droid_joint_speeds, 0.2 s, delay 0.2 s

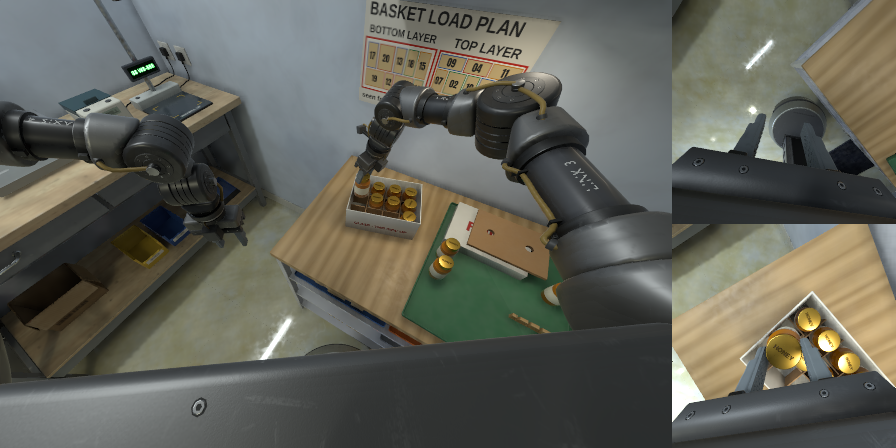R joints 92 13 -114 59 -55 12 -80, 695 -149 185, 19 17 -97, 66 -75 0, 45. L joints 103 35 -115 122 -69 0 -5, 442 240 220, 0 0 -100, 0 -100 0, 50. Torso joints 821. Base. Head -5 55. Camera 122 -6 726, 57 -5 -82, -8 -100 0

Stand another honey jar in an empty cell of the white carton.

[-0.21, -0.08, -0.06, -0.23, 0.16, -0.01, -0.09, 0.69, 0.00, 0.00, 0.00, -0.01, 0.00, 0.00, 0.00, 0.55, 0.000, 0.000, 0.000, 0.00, 0.00, 0.00]
